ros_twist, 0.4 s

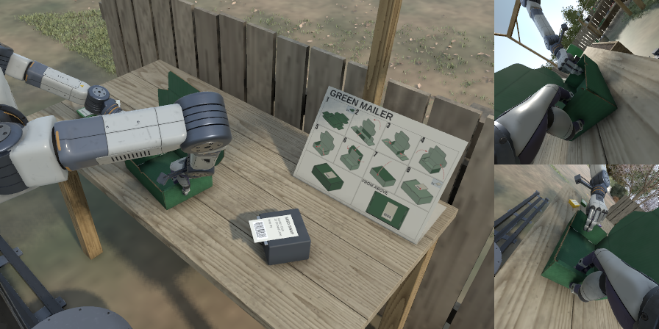R 470 -59 44, 4 8 -100, 7 99 8, 5, tips 14 37 124, 23 55 125, 6 57 124, -10 43 54, -22 42 51. L 468 184 43, 36 -35 -87, -6 92 -39, 15, tips 14 -34 123, 23 -63 125, 7 -64 126, -10 -43 59, -22 -41 53. Base. Camera 28 -958 956, 46 61 -64, 80 -61 -1

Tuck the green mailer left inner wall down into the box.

right_twist: {linear: {x: 0.000, y: 0.000, z: 0.000}, angular: {x: 0.00, y: 0.00, z: 0.00}}
right_gripper: {position: 0.001}
right_thumb: {thumb_x: 0.000, thumb_y: 0.000, thumb_z: 0.000}
right_index: {index_x: 0.000, index_y: 0.000, index_z: 0.000}
right_middle: {middle_x: 0.000, middle_y: 0.000, middle_z: 0.000}
right_ring: {ring_x: 0.000, ring_y: 0.000, ring_z: 0.000}
right_little: {little_x: 0.000, little_y: 0.000, little_z: 0.000}
left_twist: {linear: {x: 0.003, y: 0.002, z: -0.001}, angular: {x: 0.21, y: 0.02, z: -0.01}}
left_gripper: {position: 0.001}
left_thumb: {thumb_x: 0.000, thumb_y: -0.008, thumb_z: -0.005}
left_index: {index_x: 0.000, index_y: 0.003, index_z: 0.000}
left_middle: {middle_x: 0.000, middle_y: 0.003, middle_z: -0.003}
left_ring: {ring_x: 0.000, ring_y: 0.000, ring_z: 0.000}
left_little: {little_x: -0.001, little_y: -0.002, little_z: -0.002}
cmd_vel: {linear: {x: 0.000, y: 0.000}, angular: {z: 0.000}}
